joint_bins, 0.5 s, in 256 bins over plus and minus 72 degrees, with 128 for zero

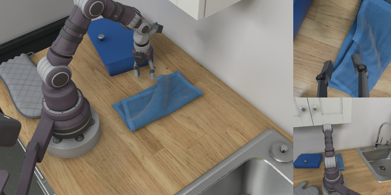R joints -42 32 5 108 2 37 -37, 184 196 81, 2 5 -100, 99 -14 1, 35. Camera 352 -636 902, -13 66 -74, 99 16 -3

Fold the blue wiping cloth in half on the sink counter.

126 116 127 164 127 108 96 96
